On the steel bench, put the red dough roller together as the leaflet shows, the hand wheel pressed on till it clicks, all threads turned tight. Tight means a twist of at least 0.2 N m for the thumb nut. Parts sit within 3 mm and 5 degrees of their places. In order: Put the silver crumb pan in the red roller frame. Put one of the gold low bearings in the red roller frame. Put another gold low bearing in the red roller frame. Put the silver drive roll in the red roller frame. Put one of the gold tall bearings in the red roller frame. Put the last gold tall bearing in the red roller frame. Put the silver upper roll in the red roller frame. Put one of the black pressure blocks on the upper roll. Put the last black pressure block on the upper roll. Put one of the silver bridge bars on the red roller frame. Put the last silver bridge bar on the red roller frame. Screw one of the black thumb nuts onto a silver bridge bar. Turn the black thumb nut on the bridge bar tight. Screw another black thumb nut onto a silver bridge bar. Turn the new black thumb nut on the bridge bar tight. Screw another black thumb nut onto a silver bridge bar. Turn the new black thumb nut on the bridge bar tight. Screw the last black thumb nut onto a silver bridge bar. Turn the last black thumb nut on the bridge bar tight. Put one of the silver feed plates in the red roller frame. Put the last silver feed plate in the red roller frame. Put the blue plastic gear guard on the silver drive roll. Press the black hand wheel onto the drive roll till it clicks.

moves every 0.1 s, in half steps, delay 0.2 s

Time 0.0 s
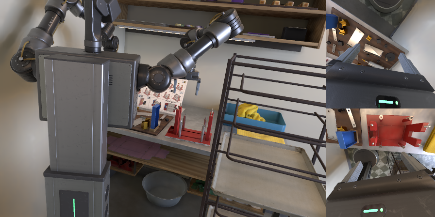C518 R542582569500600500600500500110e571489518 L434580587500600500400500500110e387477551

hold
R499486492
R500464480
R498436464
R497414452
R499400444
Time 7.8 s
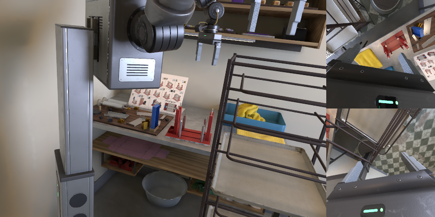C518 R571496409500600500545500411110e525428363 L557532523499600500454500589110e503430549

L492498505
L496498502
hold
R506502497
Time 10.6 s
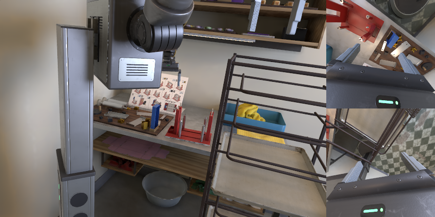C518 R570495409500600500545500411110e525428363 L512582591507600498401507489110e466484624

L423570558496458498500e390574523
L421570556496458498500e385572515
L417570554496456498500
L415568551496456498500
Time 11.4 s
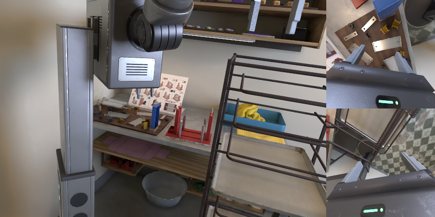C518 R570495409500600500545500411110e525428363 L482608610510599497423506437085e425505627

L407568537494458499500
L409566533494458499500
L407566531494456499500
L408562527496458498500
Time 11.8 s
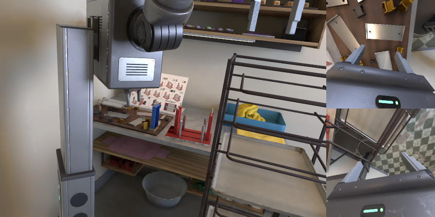C518 R570495409500600500545500411110e525428363 L461623618513599497447504415085e412508623

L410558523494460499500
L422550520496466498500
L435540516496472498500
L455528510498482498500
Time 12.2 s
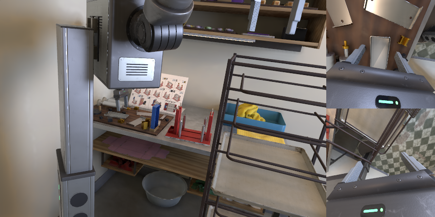C518 R570495409500600500545500411110e525428363 L444635623514599497471501404085e406509621

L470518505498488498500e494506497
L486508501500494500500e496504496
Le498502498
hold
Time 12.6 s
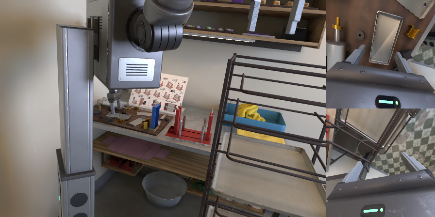C518 R570495409500600500545500411110e525428363 L439638624515599497479500402085e406511621

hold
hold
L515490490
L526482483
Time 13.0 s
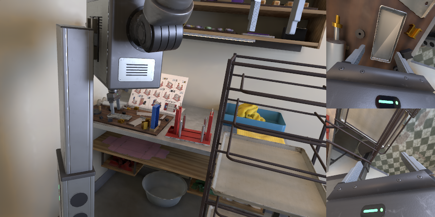C518 R570495409500600500545500411110e525428363 L439638624515599497479500402085e406511621

L534486479
L530500481
L523510486
L510514495
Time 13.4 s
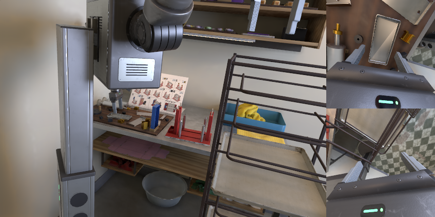C518 R570495409500600500545500411110e525428363 L445636620515599497478500402085e407510621

L502510500
L500504500
hold
L500500498
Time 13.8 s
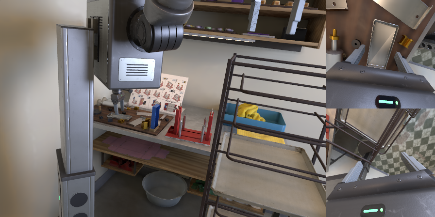C518 R570495410500600500545500411110e525428363 L446638620515599497478500402085e409512622

hold
hold
hold
hold
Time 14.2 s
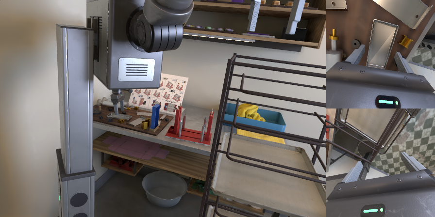C518 R570495409500600500545500411110e525428363 L446638619515599497478500402085e409512622

hold
L500516500
L500532500
L500538500
L500530500e514524501
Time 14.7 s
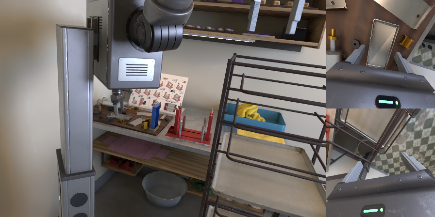C518 R570495409500600500545500411110e525428363 L446641619515599497478500402085e411514623

L500518500
hold
hold
L500498500500500498460
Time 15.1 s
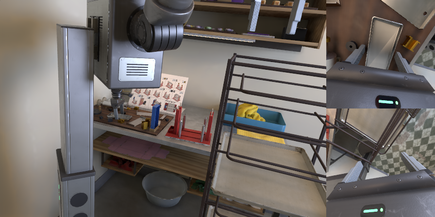C518 R570495409500600500545500411110e525428363 L446645619515599497478500402085e413517623

L500500500500500500460
L500500502500500500460
L502500502500500500460
L500500502500500500490
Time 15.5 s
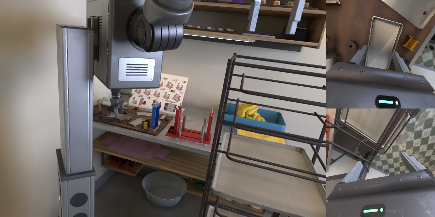C518 R570495409500600500545500411110e525428363 L446645619515599497478500402070e413517623

L500500500500500500490
L500500500500500500490
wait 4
L500474500
L502446498
L514416495
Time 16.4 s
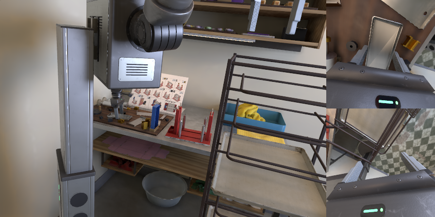C518 R570495410500600500545500411110e525428363 L446644620515599497478500402070e412516623

L529400487
L552398479500502500500
L570406473
L583418470
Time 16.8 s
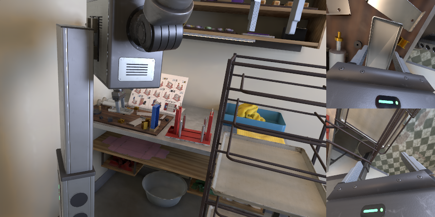C518 R570495409500600500545500411110e525428363 L451625617516599497478501402070e403507620

L589428469
L597434466498502500500
L599436464
L601440462
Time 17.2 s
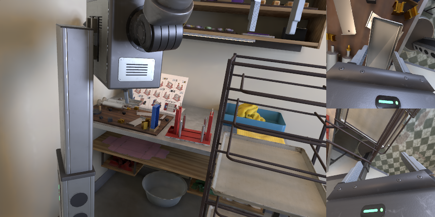C518 R570495409500600500545500411110e525428363 L466612612516599497478500402070e407507622

L601444460
L603450462e609500523
L607452461
L607456461
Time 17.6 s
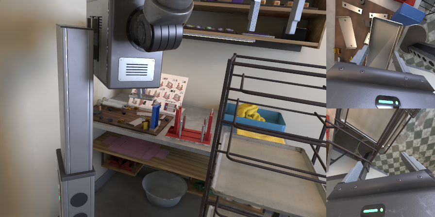C518 R570495409500600500545500411110e525428363 L486600605516599496477500403070e425508627

L607460459500502500500
L607464459
L609468459500502500500
L610472457e625476482
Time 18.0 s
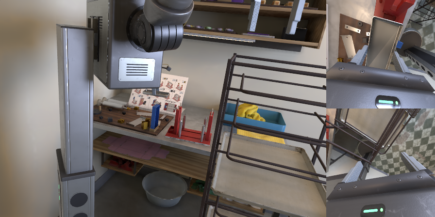C518 R570495409500600500545500411110e525428363 L510591597515599496476500403070e449507628

L610478457e624466474
L613486459e619474466
L613494459e613490461
L611506459
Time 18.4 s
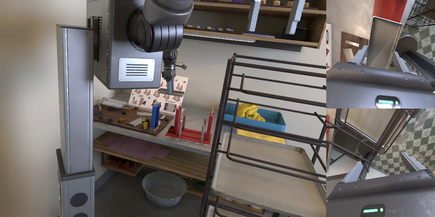C518 R570495409500600500545500411110e525428363 L532587589515599496476500403070e474502624

L609520461502502498500
L599546464
L581570470
L554594481
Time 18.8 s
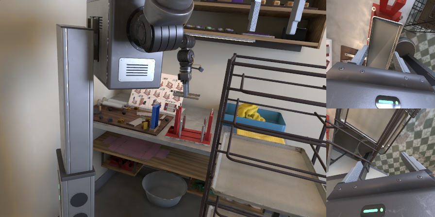C518 R570495409500600500545500411110e525428363 L551589582515599496475500403070e494505614

L527608491
L508616497
L498612502
L496602502
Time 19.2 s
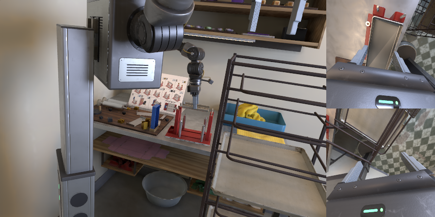C518 R570495409500600500545500411110e525428363 L562608578515599496475500403070e502518606

L496588502500502500500
L498572500
L498556502
L498538500
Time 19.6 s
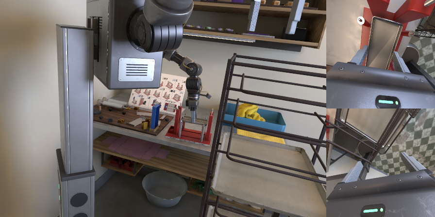C518 R570495409500600500545500411110e525428363 L562629578515599496474500403070e503529602

L498524502
hold
L498504502
hold
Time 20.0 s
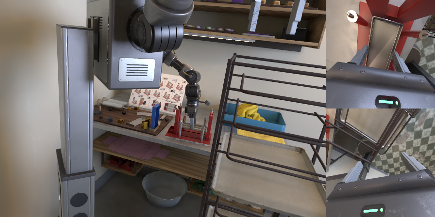C518 R570495409500600500545500411110e525428363 L562634578515599496474500403070e503533600

hold
hold
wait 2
L498514496496498498500
L497528494492498497500
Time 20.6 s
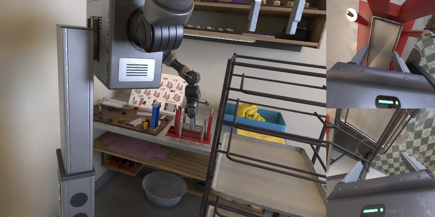C518 R570495409500600500545500411110e525428363 L561635578515599496474500403070e503533600

L497536494490498497500
L500532496492500497500
L500526496
L500520498498500498500
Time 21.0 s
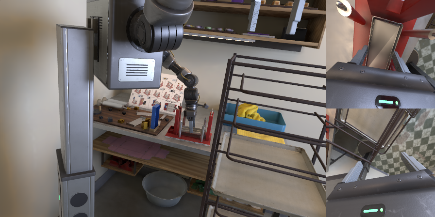C518 R570495409500600500545500411110e525428363 L561641577517598490475495403070e501537600

hold
L498506500
L494502505
L493504509502500500500
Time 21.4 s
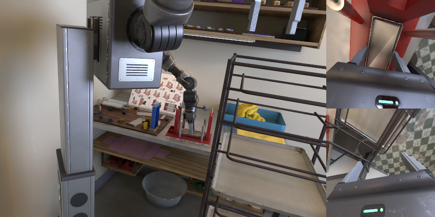C518 R570495409500600500545500411110e525428363 L561643577517598489475494403070e501539599

L495506509506500499500
L499508506508500501500
L498506502508500503500
L498506500508500503500
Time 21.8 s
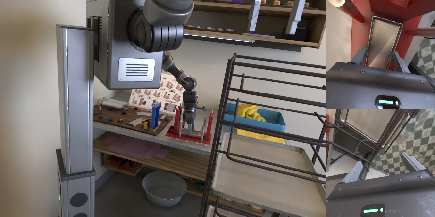C518 R570495409500600500545500411110e525428363 L561644578517598492475497403070e501539599

hold
L500502498
hold
hold
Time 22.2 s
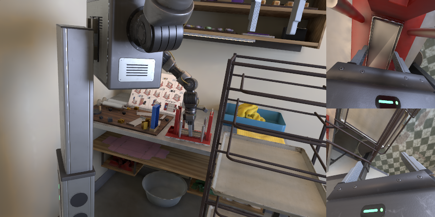C518 R570495409500600500545500411110e525428363 L561644578516599496475500403070e503539597

hold
L500502498500500500510
hold
hold
hold
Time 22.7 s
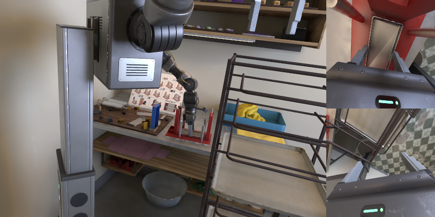C518 R570495409500600500545500411110e525428363 L560645578516599496475500403079e503539597

L500496500
L500474500
L500444500500500500461
L500412502
L500390500500498500500
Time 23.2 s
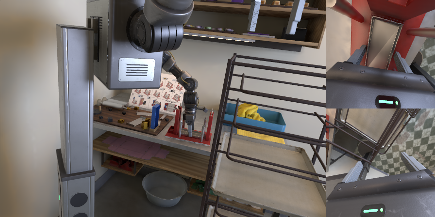C518 R570495409500600500545500411110e525428363 L561642578516599496475500403080e502536599

L496380502500492504500
L492378501499486508500
L480382502499478510500
L464386506499472512500
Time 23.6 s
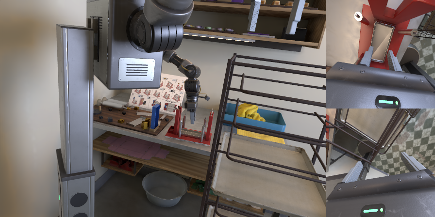C518 R570495409500600500545500411110e525428363 L560620578515599497478500402041e501523606

L443398510499470514500e486414525
L421410514499468514500e475400531
L399432516502468516500e463404530
L385450519501468514500e449422533
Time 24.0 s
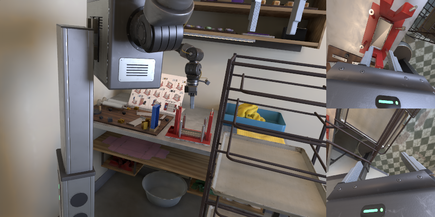C518 R570495409500600500545500411110e525428363 L552599579508600498497499400041e497507611

L379472520501468510500e433444539
L377488520499468506500e420474542
L377504518498468504500e410498545
L377514520498468502500e407510539
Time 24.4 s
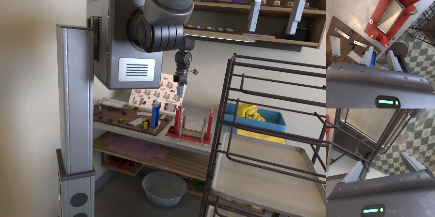C518 R570496409500600500545500411110e525428363 L530590582502600500518500402041e485495619

L379524518500470502500
L383530517500470502500
L385538517506470497500
L388542521513468491500
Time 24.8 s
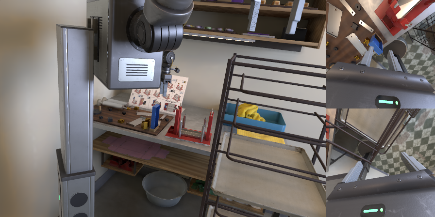C518 R570495409500600500545500411110e525428363 L503594586501600500541500409041e466499626

L392548523519470486500
L394552522521470486500
L398558522521470484500
L407558519520470482500
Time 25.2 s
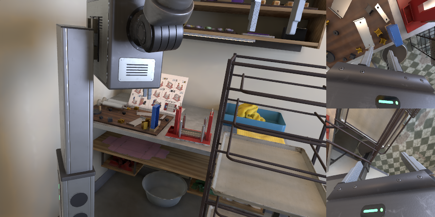C518 R570495409500600500545500411110e525428363 L484602590506599510558505418041e447508628

L425550515517476484500
L443540512513482487500
L457536510509486489500
L461534508509486489500
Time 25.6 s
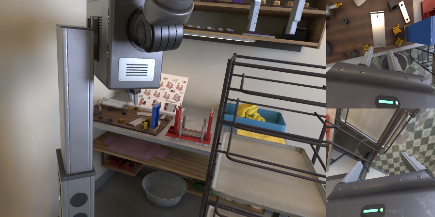C518 R570495409500600500545500411110e525428363 L466614593514596525573507432041e429516627

L466532505507488489500
L473528509507490491500
L479526512507492491500
L483528510505492489500e470532483
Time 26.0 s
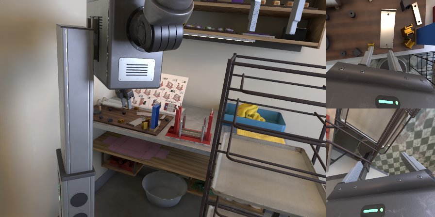C518 R570495409500600500545500411110e525428363 L459620594517594531579506439041e413518623

L481528510505492489500e478542482
L481532510507492489500e486554481
L481544510509490487500e498574476
L481554510511488485500e501584472
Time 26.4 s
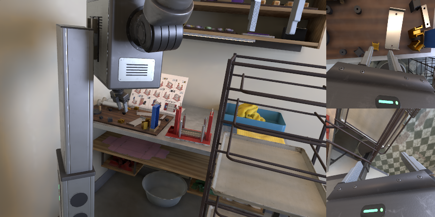C518 R570495409500600500545500411110e525428363 L454625596519591536583505444041e409525619

L489548507509488487500
L498534504507492489500
hold
hold
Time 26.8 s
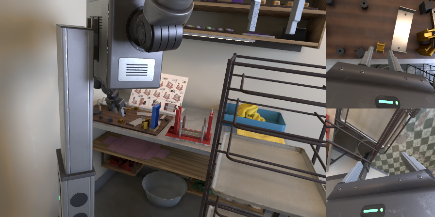C518 R570495409500600500545500411110e525428363 L450634597522588543587501451041e409537615

L502500500
hold
hold
hold
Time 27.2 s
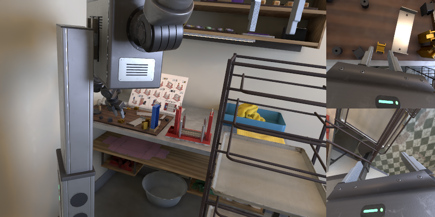C518 R570495409500600500545500411110e525428363 L450636598524587544588500452041e409539614

L502522500
L504540498
L504544498
L500536500
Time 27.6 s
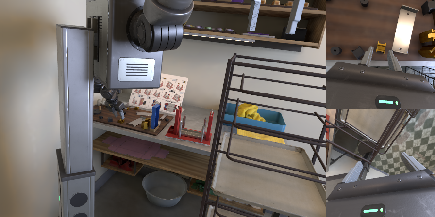C518 R570495409500600500545500411110e525428363 L450640597524586544588500452041e410541614

L500522500
hold
L500500500
L500500500500500500460
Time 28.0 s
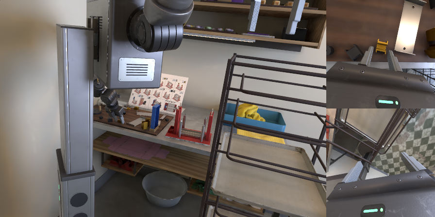C518 R570495409500600500545500411110e525428363 L451645597524587544588500452041e412544613

L500500500
hold
hold
hold
hold
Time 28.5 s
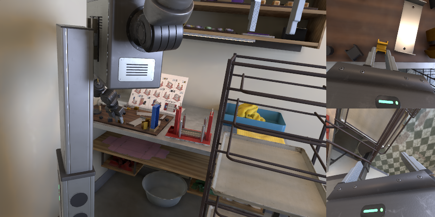C518 R570495409500600500545500411110e525428363 L451645597524586544588500452026e412544613

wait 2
L506480503500498500500
L517460510
L543444524500496500500
L565442532498494500500
L571448531498494500500
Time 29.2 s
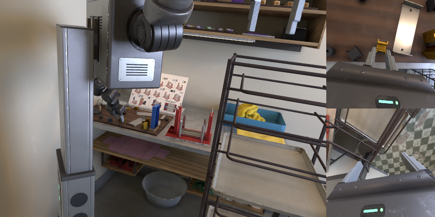C518 R570495409500600500545500411110e525428363 L454638599523587544588500453026e411539615

L561458526500496500500e521450526
L554464521500496500500
L552464517500496500500
L550466513500496500500e544478518
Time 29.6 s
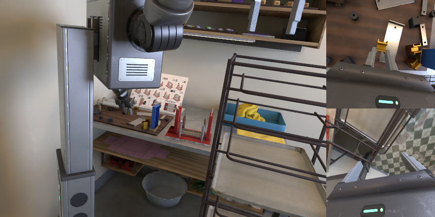C518 R570495409500600500545500411110e525428363 L466630605522587545590500456026e415529620

L547470511500496500500e564490518
L547472511e580496516
L553470511500496502500e604504516
L561464510500494502500e632500511
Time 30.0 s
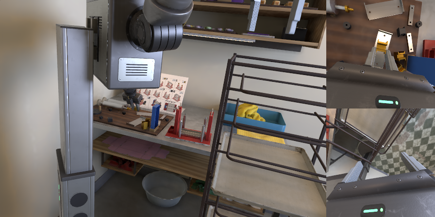C518 R570495409500600500545500411110e525428363 L477623608522587545591499458026e425526624

L569460509500494502500e639492504
L581456504500492502500e655474499
L592450493500492502500e672454487
L599444482502492502500e684434474
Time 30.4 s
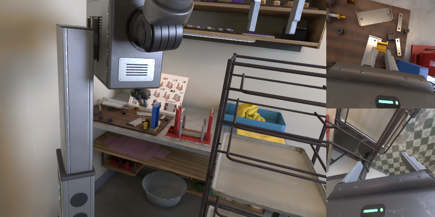C518 R570495410500600500545500411110e525428363 L490615609520587545592499462026e450524626

L600444474502492502500e677420459
L597448462502492502500e669412441
L594452451500492502500e657406422
L588456439500494502500e648412409
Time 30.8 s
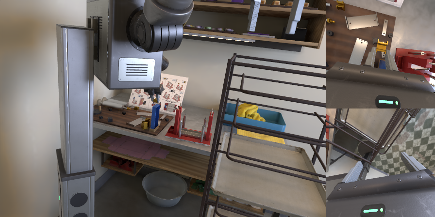C518 R570495410500600500545500411110e525428363 L510604605517587547594499467026e483509619

L586460431500494502500e627420401
L579470428500492502500e607438401
L571478429500492500500e585462407
L560494434500494500500
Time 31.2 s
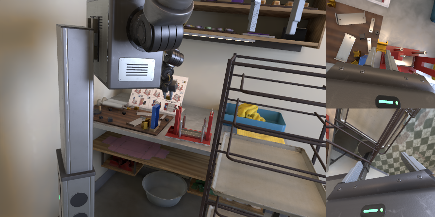C518 R570495409500600500545500411110e525428363 L527597592514587548596500471026e509494601

L547510443500496500500
L529526463
L512538483
L502536496
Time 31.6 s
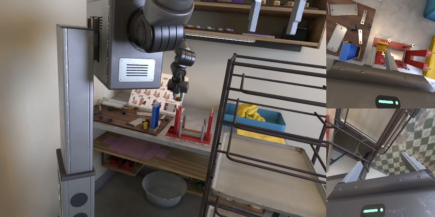C518 R570495409500600500545500411110e525428363 L537597582512587549597501475026e520495588

L498526500
L498514500
hold
hold
